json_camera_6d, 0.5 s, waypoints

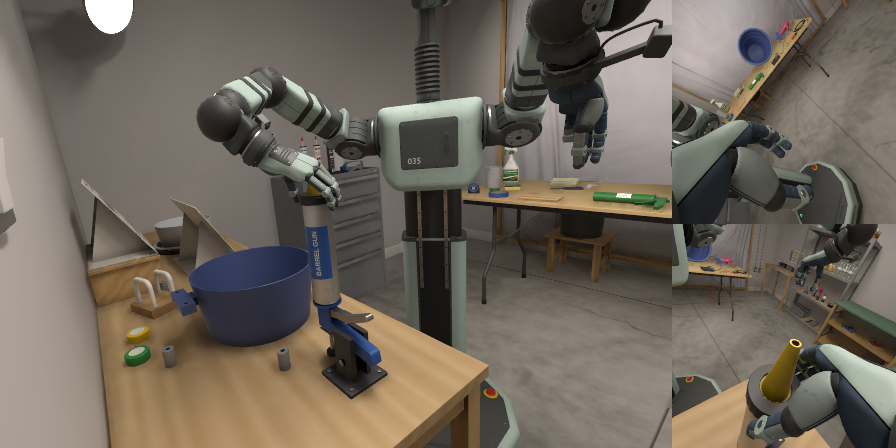R -37 -47 602, 31 70 64, 88 3 -47, 70, tips 13 -1 104, 17 80 105, 3 82 105, -11 82 102. L 351 -94 473, 9 96 25, -72 24 -65, 46, tips 13 -10 104, 20 -69 105, 5 -68 105, -8 -34 56. Base. Camera 433, -10 -97 -24
{"right": {"position": [-0.037, -0.047, 0.602], "rotation": [0.351, -0.713, 0.607, 0.882, 0.034, -0.470], "gripper": 0.070, "thumb": [0.013, -0.001, 0.104], "index": [0.017, 0.080, 0.105], "middle": [0.003, 0.082, 0.105], "ring": [-0.011, 0.082, 0.102]}, "left": {"position": [0.351, -0.094, 0.473], "rotation": [0.686, 0.125, -0.716, -0.722, 0.239, -0.650], "gripper": 0.046, "thumb": [0.013, -0.010, 0.104], "index": [0.020, -0.069, 0.105], "middle": [0.005, -0.068, 0.105], "ring": [-0.008, -0.034, 0.056]}, "base": [0.000, 0.000, 0.000]}

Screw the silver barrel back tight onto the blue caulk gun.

{"right": {"position": [-0.037, -0.048, 0.603], "rotation": [0.353, -0.712, 0.607, 0.881, 0.035, -0.471], "gripper": 0.054, "thumb": [0.013, 0.004, 0.104], "index": [0.017, 0.071, 0.105], "middle": [0.003, 0.072, 0.105], "ring": [-0.011, 0.070, 0.102]}, "left": {"position": [0.351, -0.094, 0.474], "rotation": [0.686, 0.124, -0.717, -0.722, 0.238, -0.650], "gripper": 0.046, "thumb": [0.012, -0.010, 0.104], "index": [0.020, -0.069, 0.105], "middle": [0.005, -0.068, 0.105], "ring": [-0.008, -0.034, 0.055]}, "base": [0.000, 0.000, 0.000]}
